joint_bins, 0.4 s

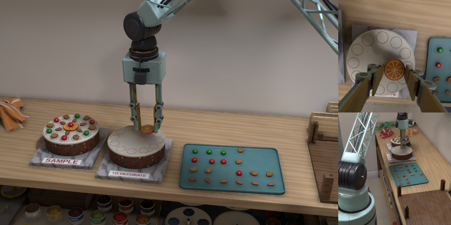R joints -59 46 85 -1 49 63, 482 750 136, 0 -2 -100, -7 -100 2, 50. Torso joints 157. Camera -780 504 883, 87 12 -48, 14 -99 0

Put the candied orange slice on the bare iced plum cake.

124 136 114 128 135 133 69 128
